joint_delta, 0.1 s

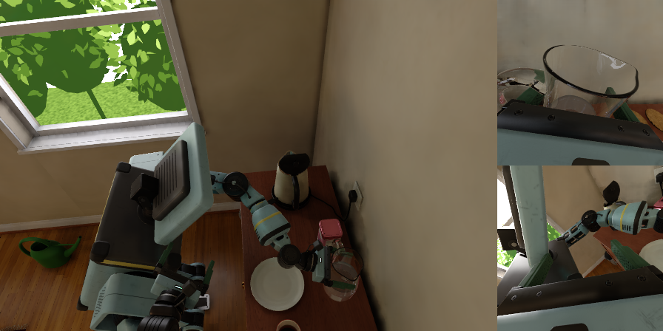R joints 83 65 13 141 -47 64 35, 267 -180 403, 22 95 -24, 85 -31 -43, 110. L joints 125 -13 -112 54 -162 50 102, 745 -154 150, 95 -23 -20, -23 -97 1, 101. Torso joints 350. Camera 462 -565 1167, -2 67 -74, 99 -6 -8

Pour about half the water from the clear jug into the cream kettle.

R503502500502501498503500 L523509516518519508481490
